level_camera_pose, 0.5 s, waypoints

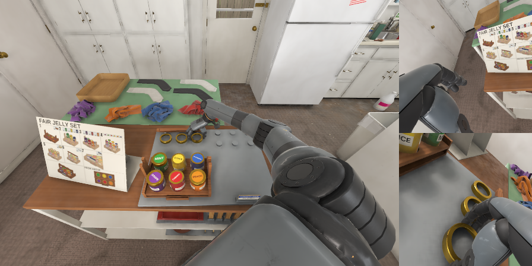R -13 663 604, 1 100 -1, -100 1 -1, 62, tips 16 9 124, 27 87 125, 6 88 125, -13 40 60. L -554 249 -19, 0 100 0, 57 0 -82, 96, tips 17 13 122, 29 -106 123, 6 -107 125, -18 -107 121. Base. Head -35 46. Camera 694, 0 72 69, 100 0 0
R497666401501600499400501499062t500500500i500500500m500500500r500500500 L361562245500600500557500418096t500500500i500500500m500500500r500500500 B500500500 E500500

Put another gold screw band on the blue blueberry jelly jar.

R497647396501600500407501463047t502515499i499492500m500492499r500501497 B500500501
